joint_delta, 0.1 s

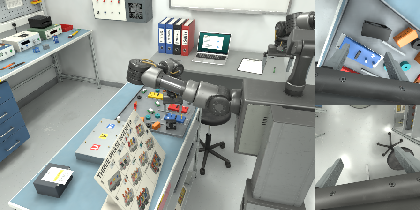R joints 154 -7 -134 95 -28 59 -160, 456 -3 348, 0 0 -100, 0 100 0, 110. L joints -2 103 -5 131 -76 5 144, 299 512 92, 0 0 -100, -22 98 0, 74. Torso joints 716. Base. Camera -858 269 928, 80 23 -55, 26 -97 -3

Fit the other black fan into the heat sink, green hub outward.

R493497494491501503495500 L466502529492503501500500 B465500500
